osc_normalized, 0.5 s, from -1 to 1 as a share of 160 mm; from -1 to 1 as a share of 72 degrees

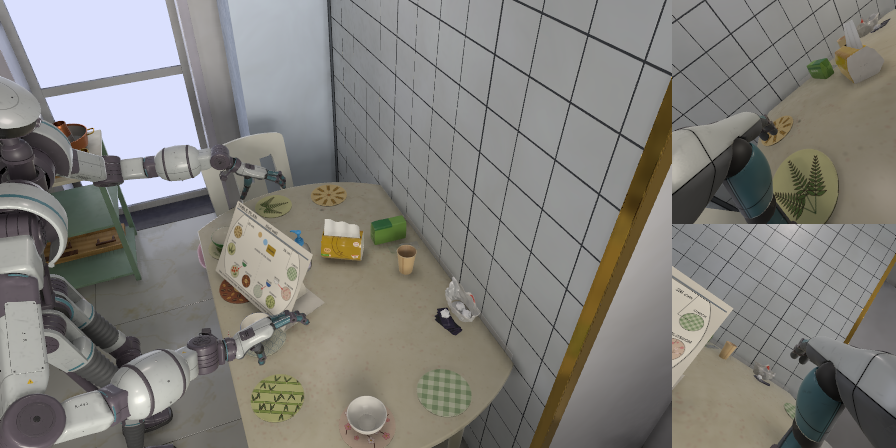R 607 -420 181, 65 5 -76, 76 6 65, 119, tips 22 -38 137, 30 152 138, 6 153 139. L 742 464 89, 19 1 -98, -96 19 -19, 119, tips 22 35 139, 30 -151 139, 6 -152 139. Base. Camera 471 -1419 1441, 23 74 -64, 94 -33 -4

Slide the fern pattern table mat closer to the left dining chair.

[0.000, 0.000, 0.000, 0.000, 0.000, 0.000, -1.00, 0.000, 0.000, 0.000, 0.000, 0.000, 0.000, 0.000, 0.000, 0.000, -0.369, -0.049, 0.515, -0.049, -0.281, 0.109, -1.00, 0.000, 0.000, 0.000, 0.000, 0.000, 0.000, 0.000, 0.000, 0.000, 0.000, 0.000, 0.000]
